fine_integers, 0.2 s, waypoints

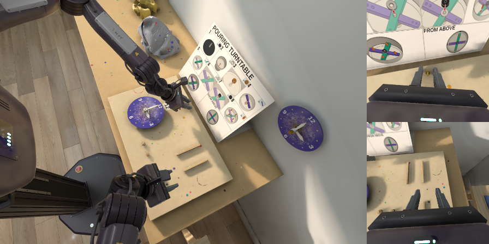R 431 -220 124, 61 1 -79, 2 -100 0, 39. L 639 66 41, 63 -17 -75, -27 -96 0, 25. Base. Camera 390 -301 767, 24 36 -90, 91 -42 7
43054,-22045,12423,-29690,-286,-10209,3943,63919,6577,4073,28324,-3831,10593,2505,0,0,0

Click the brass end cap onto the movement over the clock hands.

43087,-22058,12397,-29689,-284,-10210,3943,63915,6545,4090,28319,-3833,10587,5,-7,-8,2
